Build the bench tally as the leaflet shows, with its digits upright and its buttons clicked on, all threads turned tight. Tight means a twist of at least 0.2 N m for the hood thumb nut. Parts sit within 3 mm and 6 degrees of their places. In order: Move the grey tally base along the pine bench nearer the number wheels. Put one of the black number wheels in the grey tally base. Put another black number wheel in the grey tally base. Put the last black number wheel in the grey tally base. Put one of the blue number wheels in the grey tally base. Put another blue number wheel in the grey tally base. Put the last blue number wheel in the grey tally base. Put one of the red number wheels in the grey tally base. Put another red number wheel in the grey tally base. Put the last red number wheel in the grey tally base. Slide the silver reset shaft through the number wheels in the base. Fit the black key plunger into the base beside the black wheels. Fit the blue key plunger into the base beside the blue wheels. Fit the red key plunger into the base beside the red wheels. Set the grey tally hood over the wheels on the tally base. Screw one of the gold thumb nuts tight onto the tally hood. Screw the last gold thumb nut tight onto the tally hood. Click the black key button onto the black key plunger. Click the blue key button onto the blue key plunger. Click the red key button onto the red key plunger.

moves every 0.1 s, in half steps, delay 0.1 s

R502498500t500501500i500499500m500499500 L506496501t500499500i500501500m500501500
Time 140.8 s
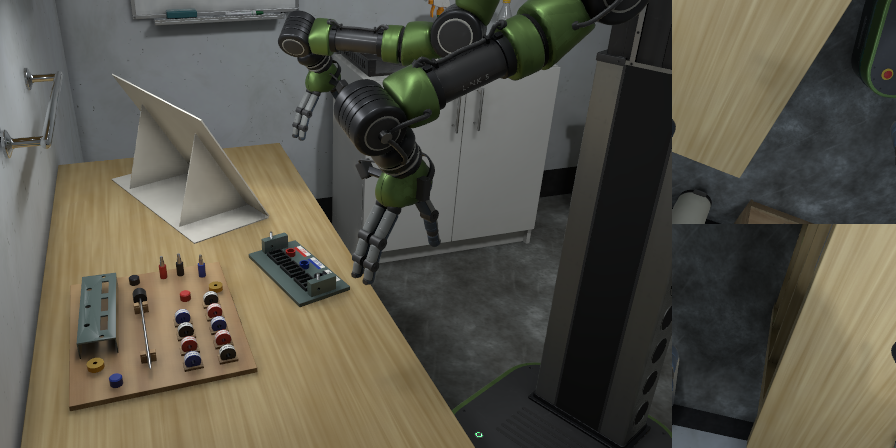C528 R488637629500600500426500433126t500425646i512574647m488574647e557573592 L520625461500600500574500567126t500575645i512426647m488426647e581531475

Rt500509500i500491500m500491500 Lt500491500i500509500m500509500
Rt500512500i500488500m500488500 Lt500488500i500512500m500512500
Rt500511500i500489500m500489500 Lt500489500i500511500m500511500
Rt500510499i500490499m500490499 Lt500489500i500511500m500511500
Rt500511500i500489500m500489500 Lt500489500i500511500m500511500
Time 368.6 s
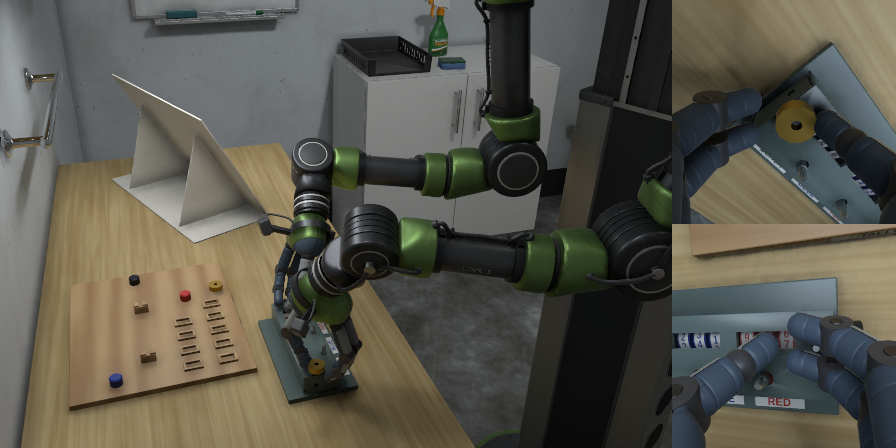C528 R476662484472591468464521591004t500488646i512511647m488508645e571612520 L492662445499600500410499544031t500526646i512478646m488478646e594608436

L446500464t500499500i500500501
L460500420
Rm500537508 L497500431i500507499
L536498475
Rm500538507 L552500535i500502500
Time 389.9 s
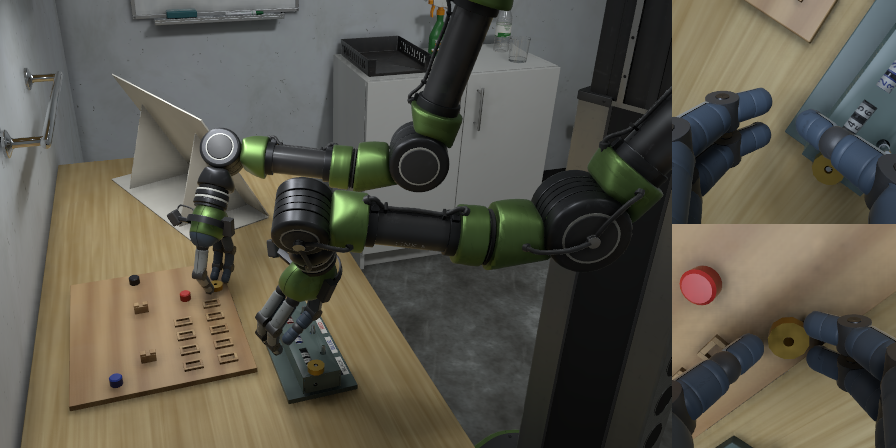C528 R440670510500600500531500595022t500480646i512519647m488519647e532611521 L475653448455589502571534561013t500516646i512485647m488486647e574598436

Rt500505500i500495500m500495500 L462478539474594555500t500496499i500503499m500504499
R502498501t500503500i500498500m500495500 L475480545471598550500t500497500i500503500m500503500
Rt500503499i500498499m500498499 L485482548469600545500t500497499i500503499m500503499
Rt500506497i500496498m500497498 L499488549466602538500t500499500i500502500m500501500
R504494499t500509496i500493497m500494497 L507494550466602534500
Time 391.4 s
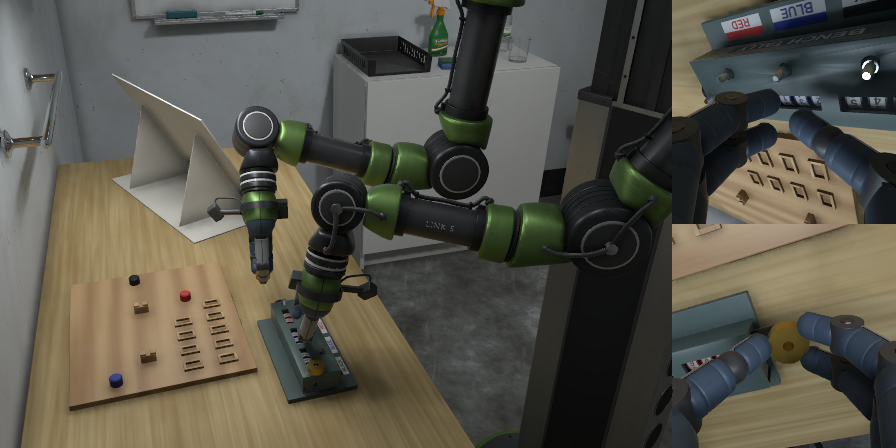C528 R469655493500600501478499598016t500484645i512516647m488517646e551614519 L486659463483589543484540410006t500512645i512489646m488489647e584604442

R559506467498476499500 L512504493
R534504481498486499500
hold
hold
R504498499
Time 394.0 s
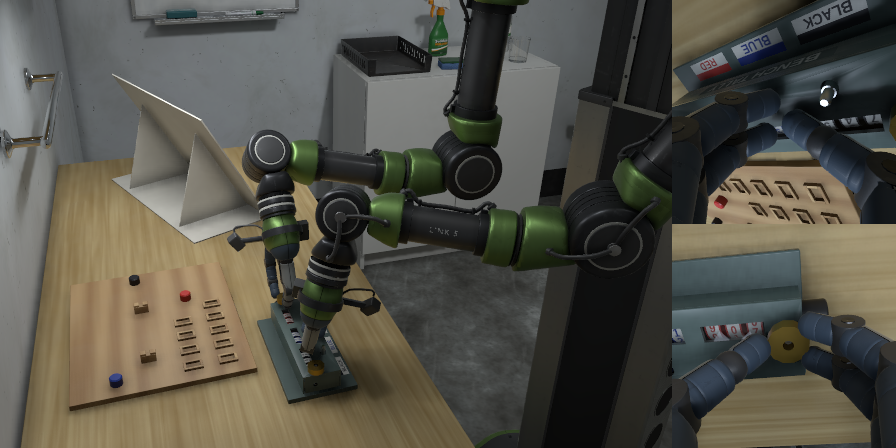C528 R475662488502600501467500594018t500483645i512518647m488518647e552614519 L487663461485591540479536409002t500508644i512489646m488489647e585604442

R474502491499500502500t500496500i500504500m500504500 Lt500514505
R455502483499500504500 Lt500515506
R486502477 Lt500516506
R532500482499500504500 Lt500518506
R572500512 Lt500519506
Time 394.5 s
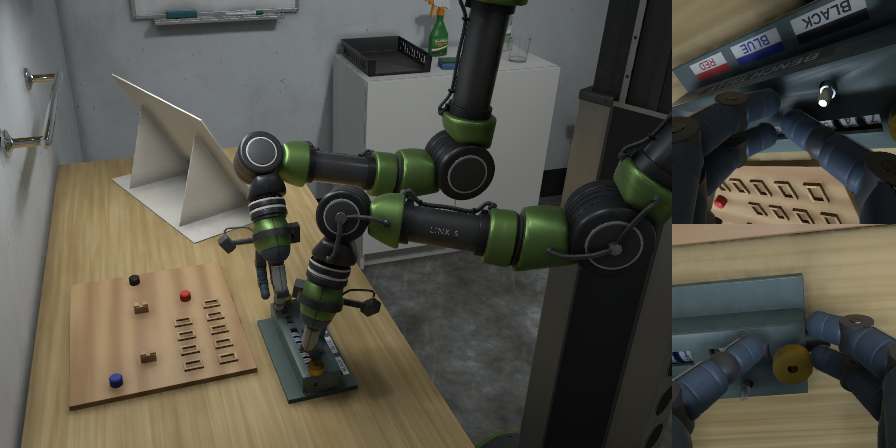C528 R471662485501600501467499594028t500479645i512522647m488525647e550614518 L487663461485591540479536409001t500507643i512489646m488489647e584604442

R576500542 Lt500520507
R528500549m500491498 Lt500521507
R469500535i500494499 Lt500522507
R426500496i500497499m500498500 Lt500523507
R424500460t500499500
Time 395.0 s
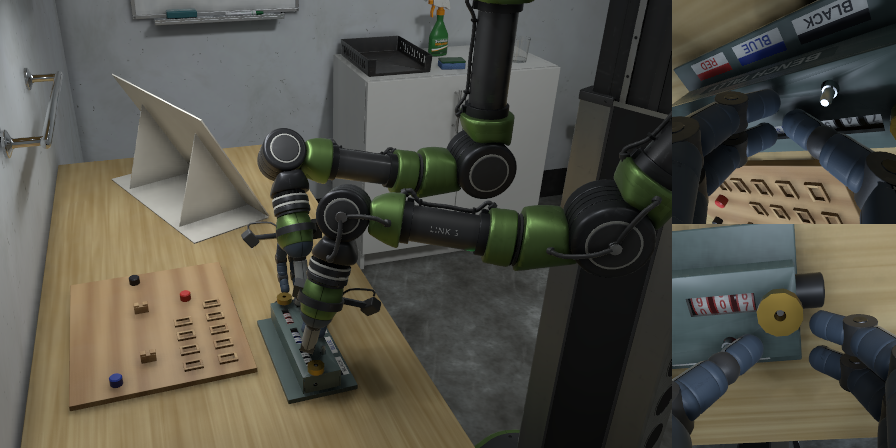C528 R476662491500600500467500594027t500478645i512523647m488521646e554614519 L487663461485590540478536409002t500509644i512489646m488489647e584604442

R472500451 Lt500523506
R535500464 Lt500524506
R576500504m500501500 Lt500525507
R580500539m500496499 Lt500526507
R528500549m500492498 Lt500527507
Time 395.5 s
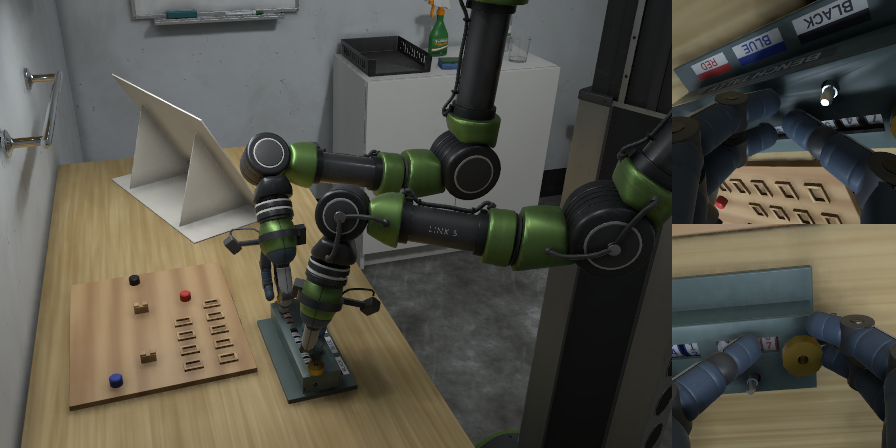C528 R476662486499600501467499594032t500477645i512526647m488526647e556614520 L487663461485591540478536409002t500508644i512489646m488489647e584604442

R469502535 Lt500528507
R426500496m500499500
R424500460 Lt500528506
R470500450t500502500
R535502464t500502500
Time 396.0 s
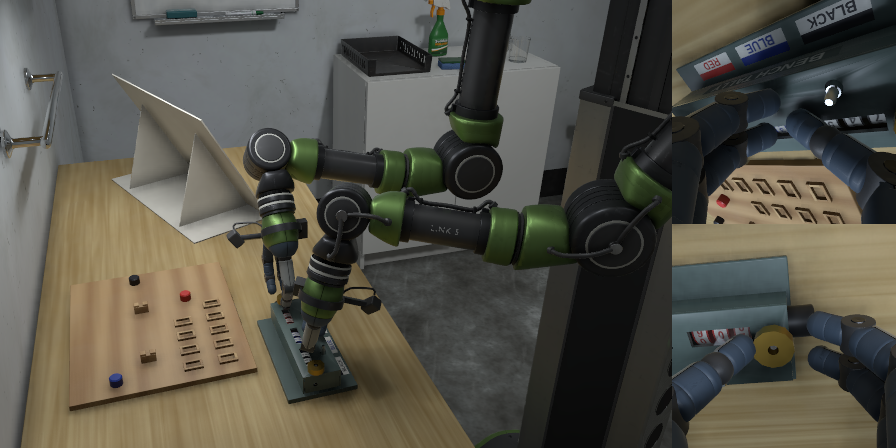C528 R470662488500600500467500594029t500476645i512522646m488522646e548614518 L487662462485590540478536409004t500510645i512489646m488489647e584604442

R576500504 Lt500529507
R580500539
R528500547m500492498 Lt500530507
R468502533m500497499
R425502494m500499500
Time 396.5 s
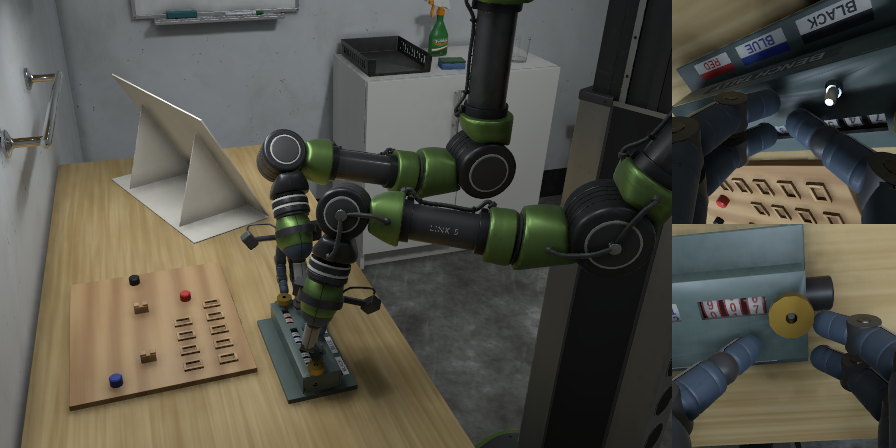C528 R479662490499600500467499594028t500478645i512523647m488522646e557614520 L488662462485590540478536409005t500511645i512489646m488489647e584604442

R422502460 Lt500529506
R472500451500500500500 Lt500530506
R535500464
R576500504
R579500538 Lt500531506
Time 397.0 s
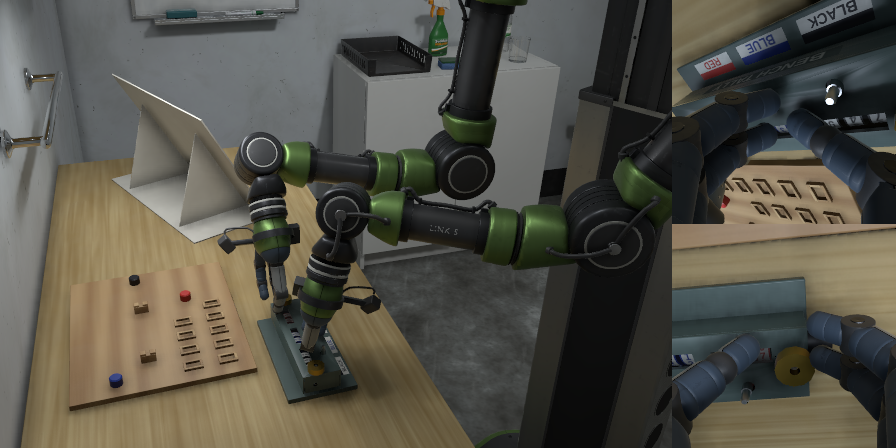C528 R473662485500600500467499594031t500477646i512522646m488529648e553614519 L487662462485591540478536409005t500511645i512489646m488489647e584604442

R526500547m500492498
R468502533m500497499 Lt500531506
R427502494
R424502460m500501500 Lt500531505
R472500451
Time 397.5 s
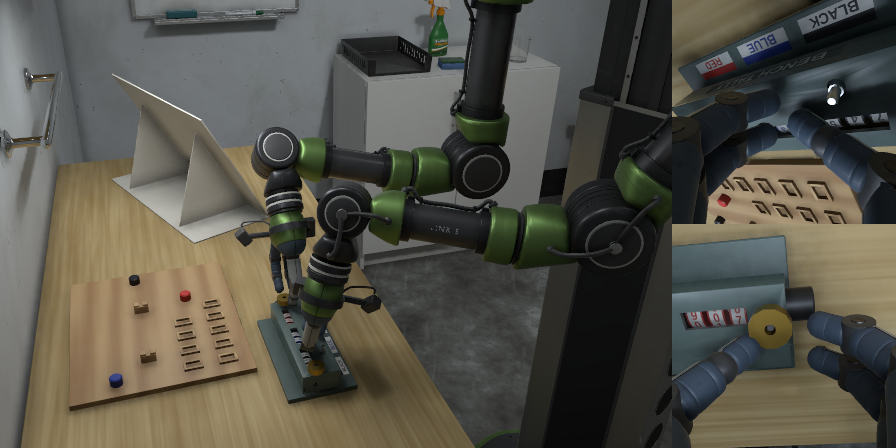C528 R473662490500600500467500594031t500474646i512522646m488521646e550614519 L488662462485590540478536409005t500511645i512489646m488489647e584604442

R535500464
R576500504 Lt500532506
R579500538m500496499
R526500547m500492499
R468502533m500497500
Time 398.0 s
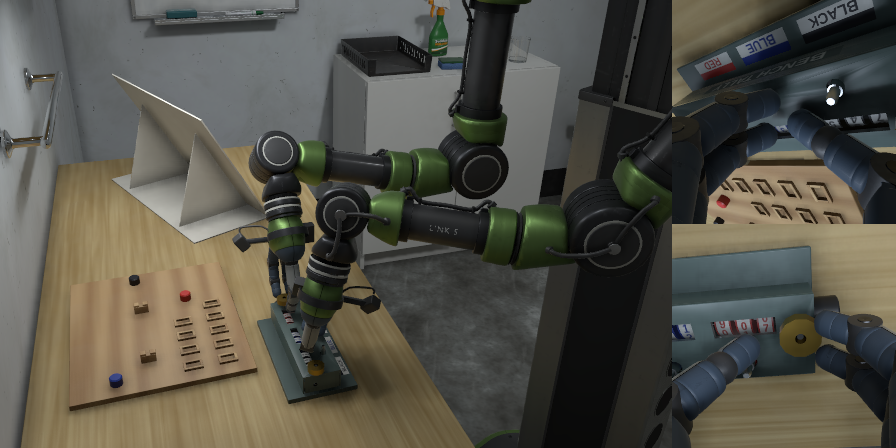C528 R479662489499600500467500594030t500478645i512525647m488524646e558614520 L487662462485590540478536409005t500511645i512489646m488489647e584604442

R427502494
R422502460
R472500451
R535500464 Lt500531506
R576500503
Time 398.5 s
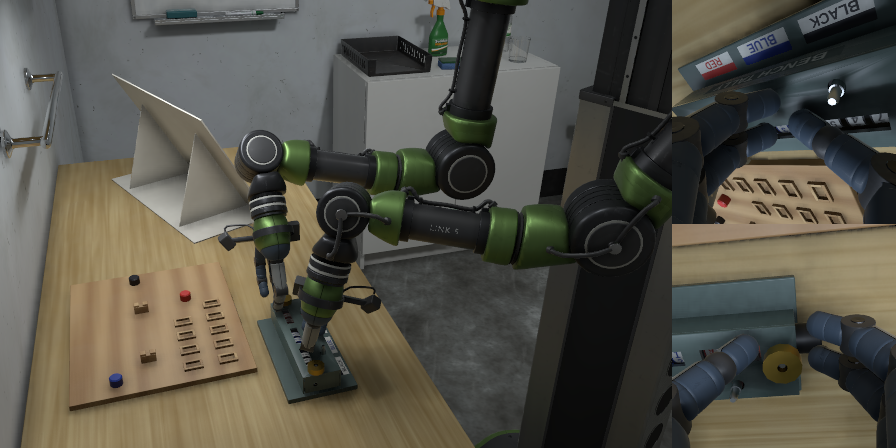C528 R470662486500600500467500594029t500477646i512522646m488523647e550614518 L487662462485590540478537409005t500511645i512489646m488489647e584604442

R579500538 Lt500531506
R526500547i500499500m500492498
R468502533m500497499 Lt500530506
R427502494m500499500
R422502460m500501500
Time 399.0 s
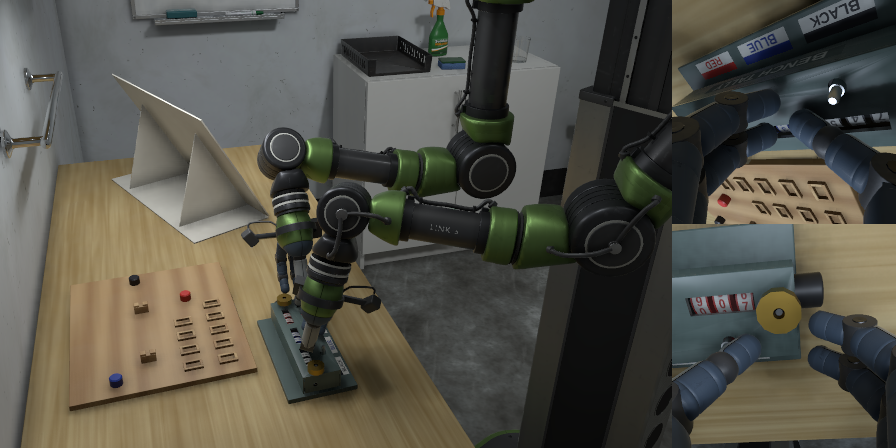C528 R476662491500600500467500594028t500477646i512522647m488521646e553614519 L487662462485590540478536409006t500512645i512489646m488489647e584604442

R472502451
R535502464
R576500503 Lt500530506
R579500538
R526500547m500492499
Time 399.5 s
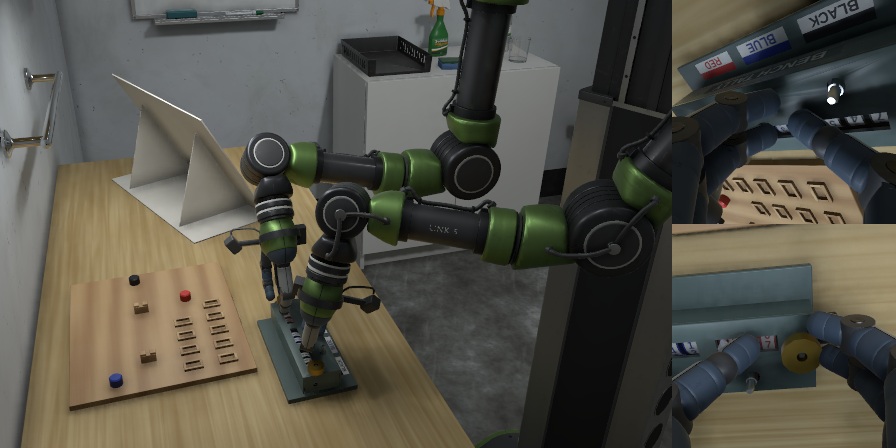C528 R476662486499600500467500594032t500477646i512526647m488526647e556614520 L487662462485590540478536409005t500512645i512489646m488489647e584604442

R468502533m500497500
R427502494
R422500460 Lt500529506
R472500451
R535500464
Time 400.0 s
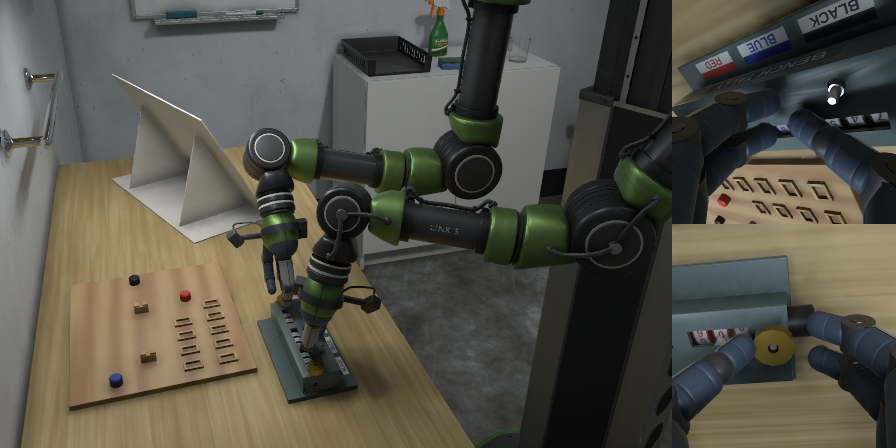C528 R470662488500600500467500594029t500476646i512522647m488522647e548614518 L487662462485590540478536409005t500511645i512489646m488489647e584604442

R576500503
R579500538
R526500547m500492498
R468502533m500497499
R427502494m500499500
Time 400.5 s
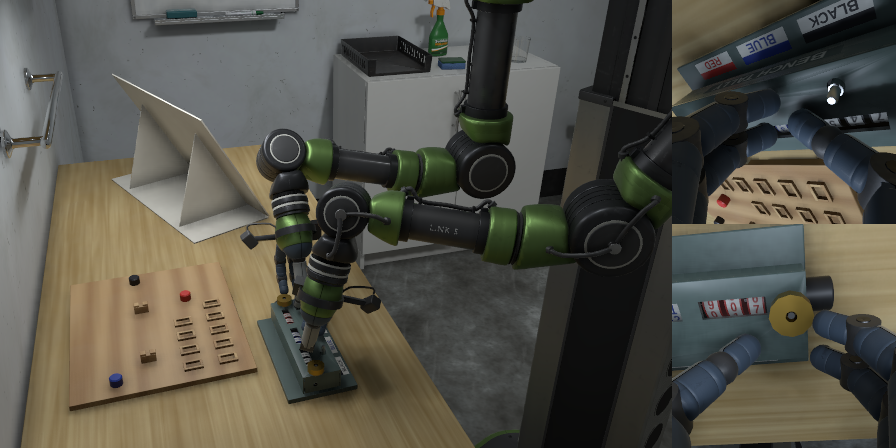C528 R479662490500600500467500594028t500477645i512523647m488522647e557614520 L487662462485590540478536409005t500511645i512489646m488489647e584604442

R424502460m500501500
R472502451
R535502464
R576500503
R579500538m500496499 Lt500530506
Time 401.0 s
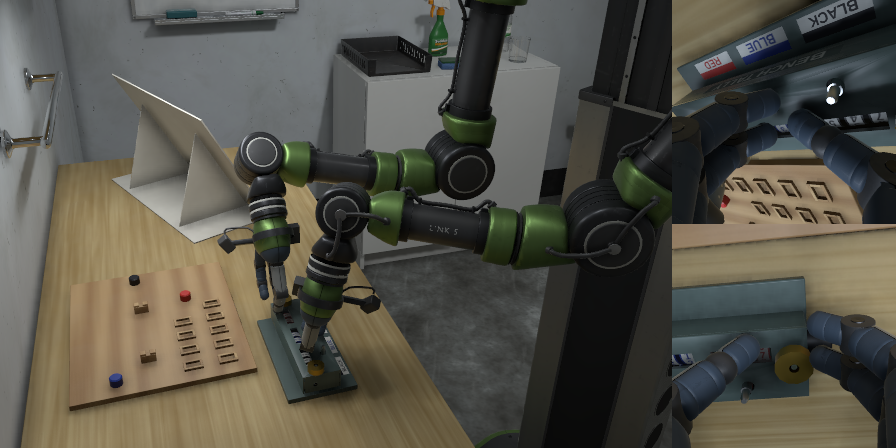C528 R473662485500600500467500594031t500477646i512522647m488528648e553614519 L487662462485591540478536409005t500511645i512489646m488489647e584604442

R526500547m500492499
R469502535m500497500
R442502500m500499500
R447502473
R479502471 Lt500530506
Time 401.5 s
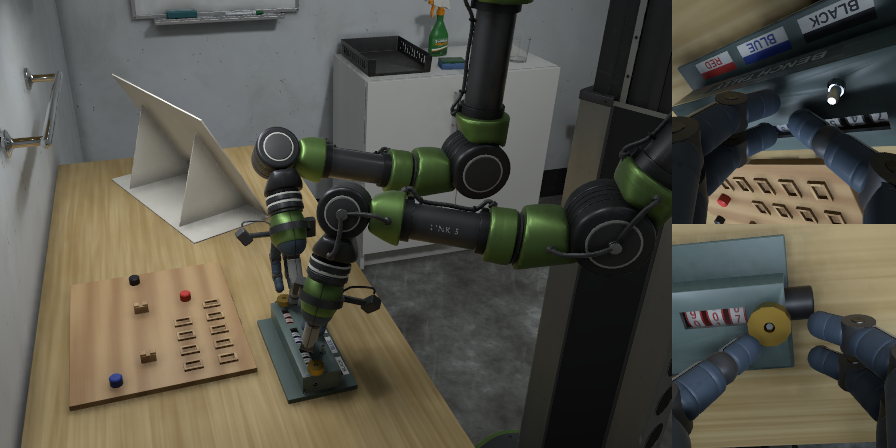C528 R474662490500600500467500594030t500474646i512522647m488522647e552614519 L487662462485590540478536409005t500511645i512489646m488489647e584604442

R508502488
R519500499
hold
R506500502
hold
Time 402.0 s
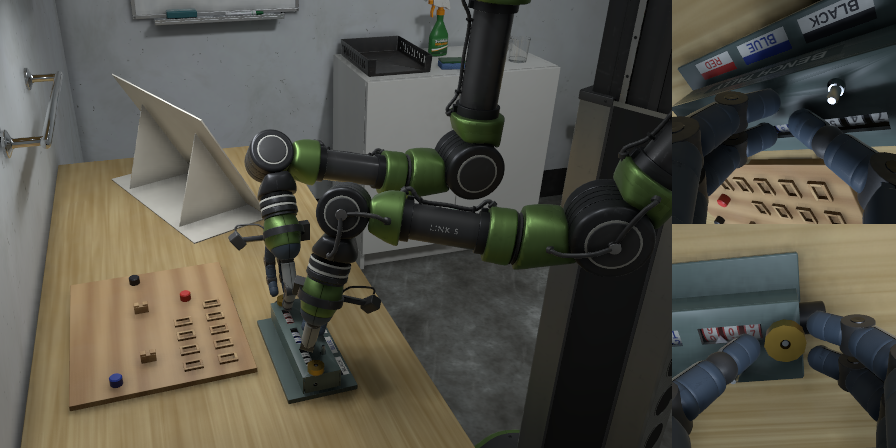C528 R475662488500600500467500594028t500477646i512522647m488522647e553614519 L487662462485590540478536409005t500512645i512489646m488489647e584604442

hold
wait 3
R497504497
hold
hold
R496502499
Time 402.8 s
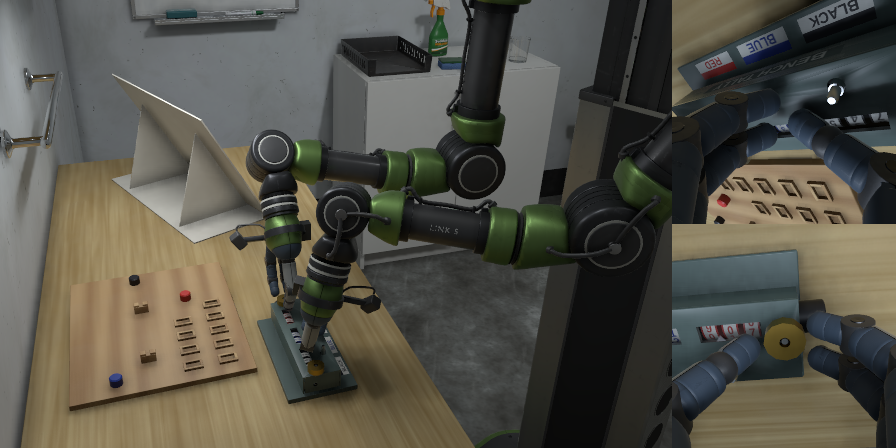C528 R475662488500600500467500594028t500477646i512522647m488522647e553614519 L487662462485590540478536409005t500511645i512489646m488489647e584604442

hold
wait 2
R472500488 L505524497
R455500477 L505522497
R483500470 L503520497
R533502478 L503518497
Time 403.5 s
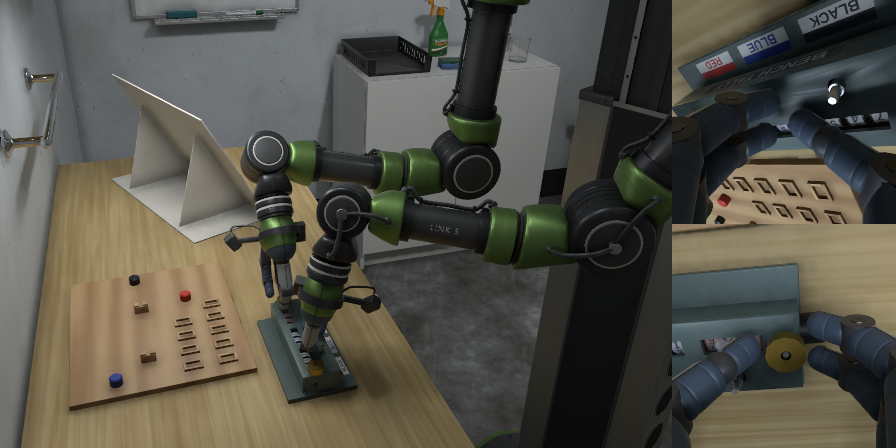C528 R471662487500600500467500594028t500477646i512522647m488522647e550614519 L487662462485590540478536409006t500512645i512489646m488489647e584604442

R570502509
R576500540
R526500547m500492498 Lt500530505
R472502534m500497499
R442500498m500499500 Lt500529505
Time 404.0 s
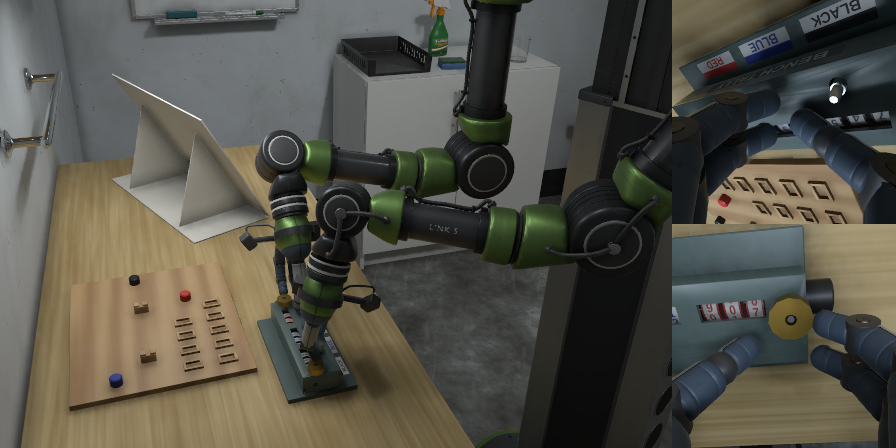C528 R479662490499600500467500594028t500477645i512523647m488522646e556614520 L487662462485590540478537410008t500514646i512489646m488489647e584604442

R448500471
R476500473 Lt500527505
R508502488 L504522495499500498500
R521500500 Lt500526505
hold
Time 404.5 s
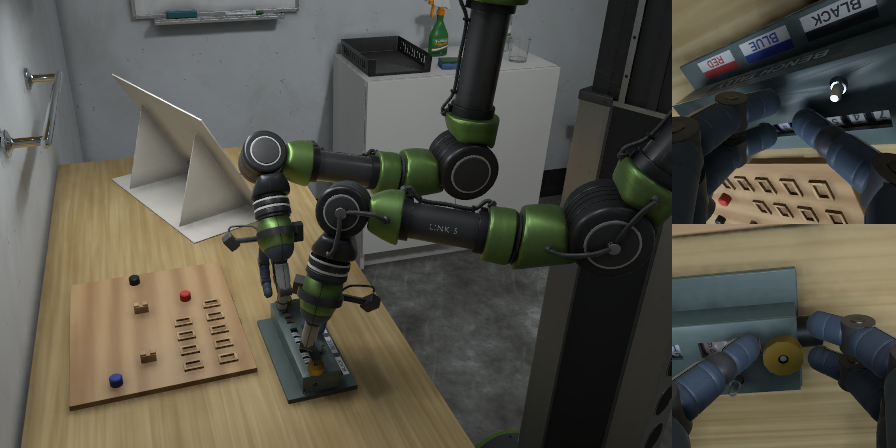C528 R472662488500600500467500594028t500477646i512522647m488522646e551614519 L487662462485590540478537409008t500514646i512489646m488489647e584604442

hold
Lt500525505
hold
Lt500525505
Rt500504500i500496500m500496500 Lt500524505
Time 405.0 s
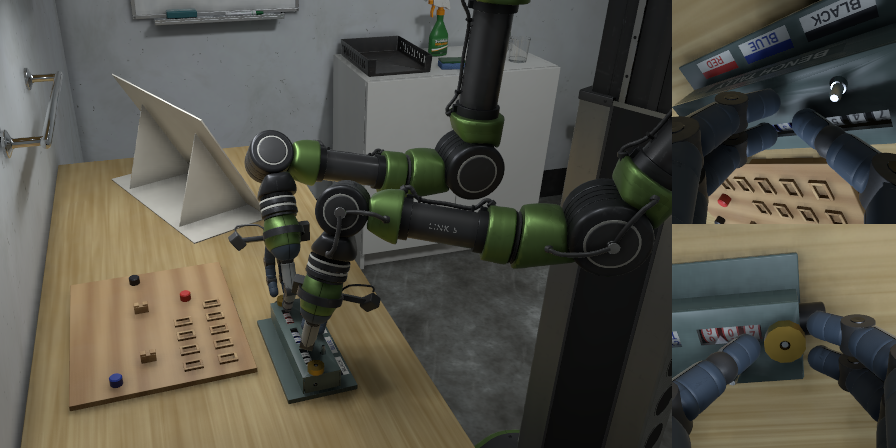C528 R474662488500600500467500594028t500477646i512522647m488522646e553614519 L487662462485591540478536409008t500514646i512489646m488489647e584603442

R501502498t500505500i500495500m500495500
R499504496t500505500i500495500m500495500
Rt500505500i500495500m500495500 Lt500523505
Rt500500499i500495500m500495500
Rt500501500i500499500m500499500
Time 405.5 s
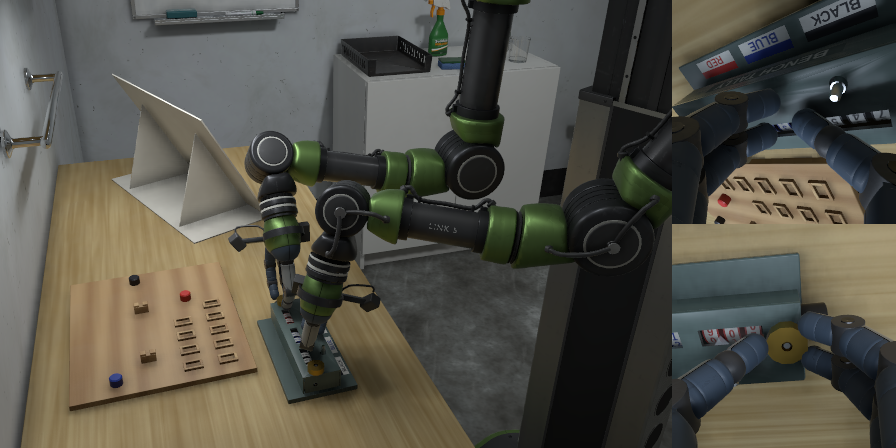C528 R474662488500600500467500594018t500482646i512517647m488517647e553614519 L487662462485591540478536409008t500514646i512489646m488489647e584603442

R501502498500504500500t500510496i500494497m500492497 Lt500522505
R501500498500522500500t500520492i500487494m500485494
R499500498500544500500t500525487i500482492m500480491
R499500498500560500500t500521490i500484494m500482492 Lt500522505
R498500499500568500500t500515494i500488496m500485494 Lt500522505
R498502499500570500500t500515494i500487495m500484493
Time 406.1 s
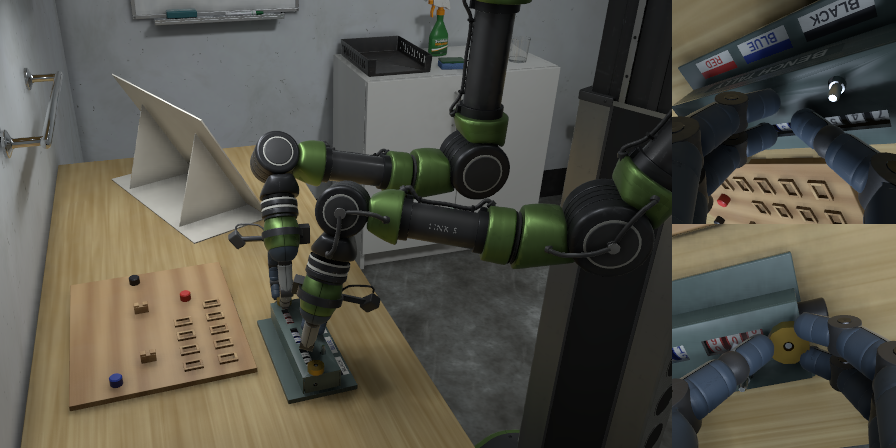C528 R474662488500600500485500599013t500486643i512515646m488516647e556614520 L487662462485591540478536409007t500513646i512489646m488489647e584603442

R501506498500570500500t500512495m500485494 Lt500521505
R501506498500570500500i500488495
R501506498500566500500t500514494m500485494
R501506498500550500500i500487494
Rt500515493i500486494m500483493
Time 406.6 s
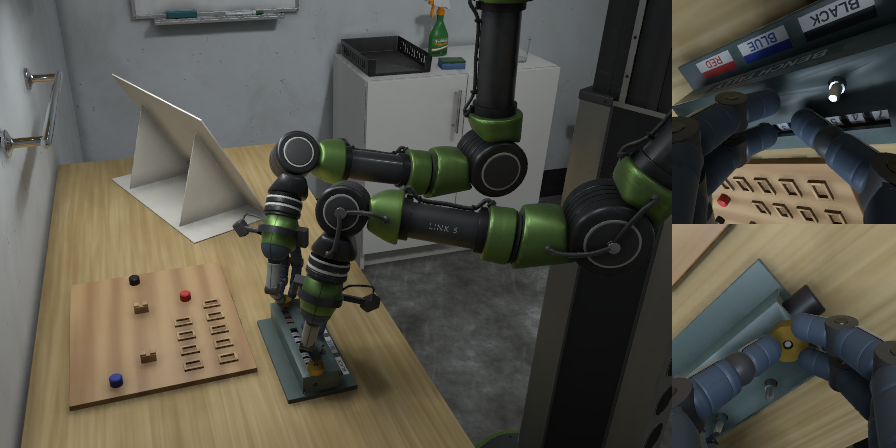C528 R474662488500600500536500593007t500490642i512513646m488515646e565613522 L487662462485591540478536409007t500513646i512489646m488489647e584603442

L505520497t500520505
Rt500516492i500484493m500482493
hold
hold
R501506498501520498500
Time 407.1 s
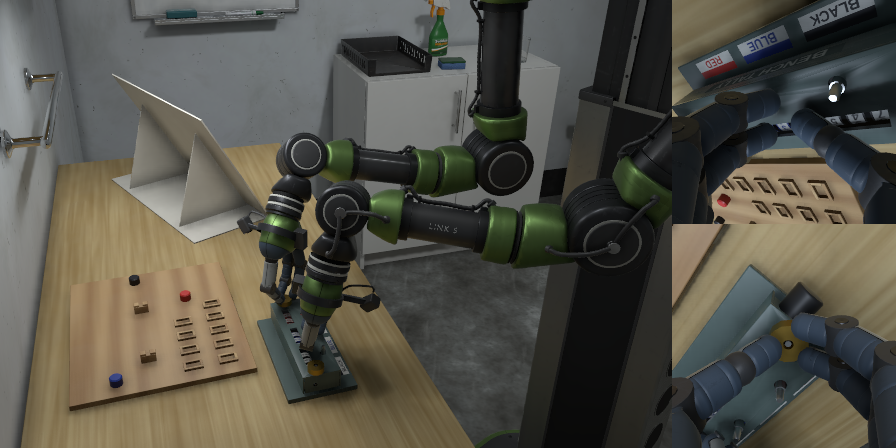C528 R474662488500600500543500590007t500490642i512513646m488515646e566613522 L487662462485591539478536409007t500513646i512489646m488489647e584603442

R501506498501540498500 Lt500519505
R501506498501556498500
R501506498500560500500
R501506496500546500500
Lt500519505
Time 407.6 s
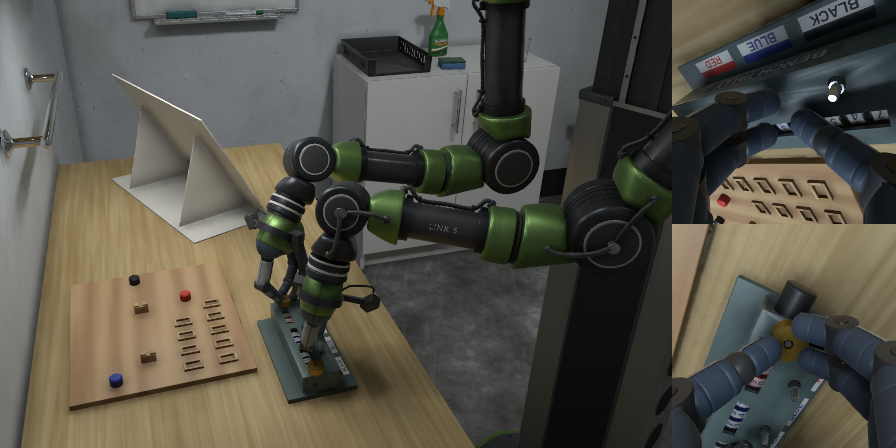C528 R474662488500600500569500573007t500490642i512513646m488515646e569613523 L487662462485591539478536409007t500513646i512489646m488489647e584603442

hold
R501506496
Lt500518504
hold
R499500498500500500500
hold
Lt500518505
Lt500518505
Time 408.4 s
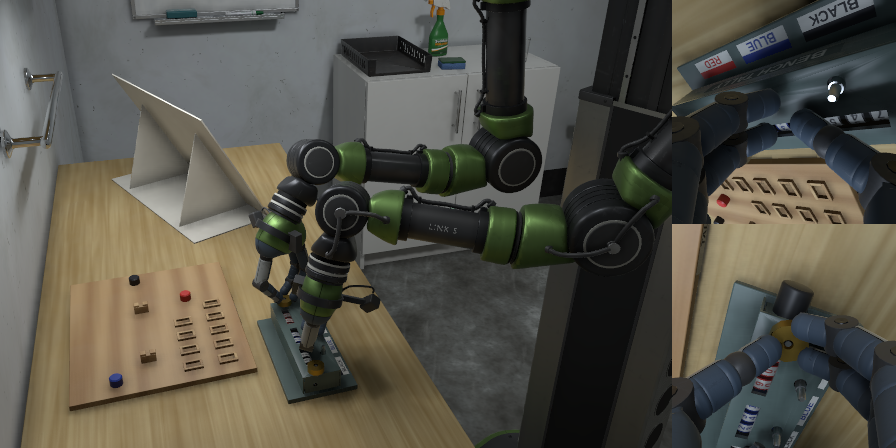C528 R474662488500600500572500570007t500490642i512513646m488515646e569613524 L487662462485591539478536409006t500512645i512489646m488489647e584604442

R501500498500500500500
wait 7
Lt500517505
Rt500515492i500486493m500484493
R501504496501502498500t500505498i500494497m500492497
R501506496501504498500t500492502i500505500m500503500
Rt500486504i500510501m500508501
Rt500484503i500511501m500508500
Rt500484503i500510501
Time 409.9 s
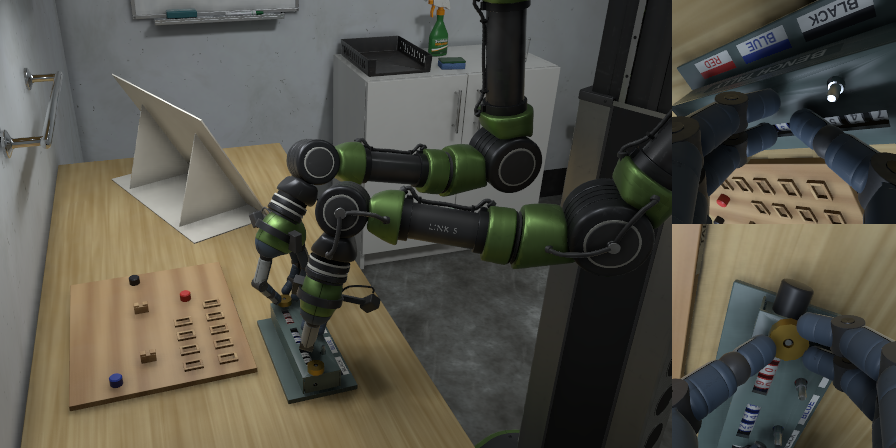C528 R474662488500600500573500569025t500479645i512520646m488521647e569613524 L487662462485591539478536409006t500512645i512489646m488489647e584603442

Rt500495501i500505501m500502500
Rt500501500i500501500
R500500500i500498500
hold
hold
hold
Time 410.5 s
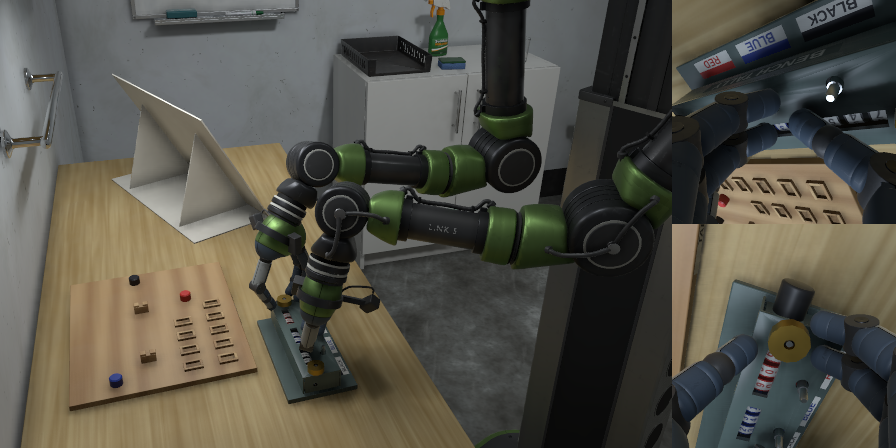C528 R474663488500600500573500569030t500476645i512523647m488523647e569613524 L487662462485591540478536409006t500512645i512489646m488489647e584604442

hold
Lt500518505
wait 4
R502498501 Lt500519505
hold
hold
hold
R501500498500478500500
R501500498500458500500
R500500500500438500500
R500500500500430500500 Lt500519506
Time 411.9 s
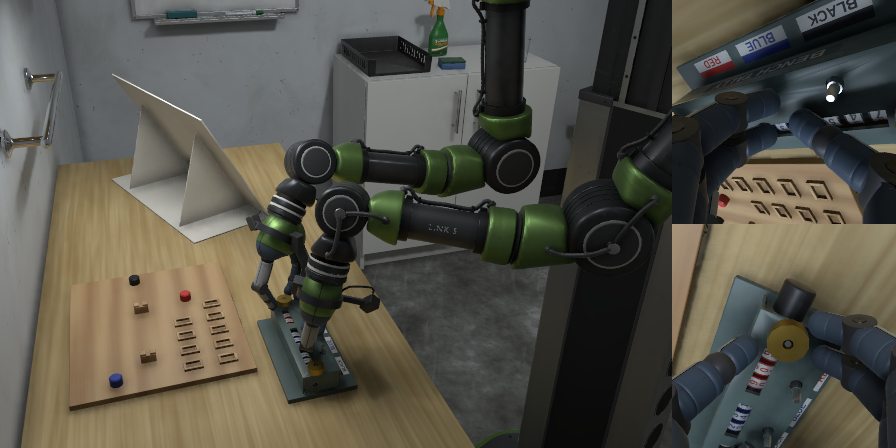C528 R474662488500600500559500580030t500476645i512523647m488523647e568613523 L487662462485591540478536409006t500512645i512489646m488489647e584603442

R500500500500426500500
R501498498498432501500
R500498500498452499500 Lt500519505
R500500500498472499500
R500500500500488500500
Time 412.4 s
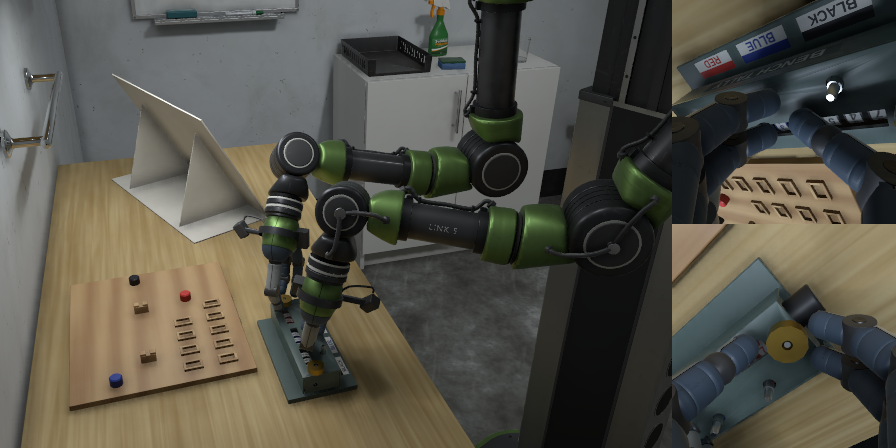C528 R474662488500600500523500597030t500476645i512523647m488523647e563613521 L487662462485591539478536409006t500512646i512489646m488489647e584603442

hold
hold
hold
Rt500504500i500496500m500496500 Lt500520504
Rt500511500i500489500m500489500
Rt500506498i500495499m500495499
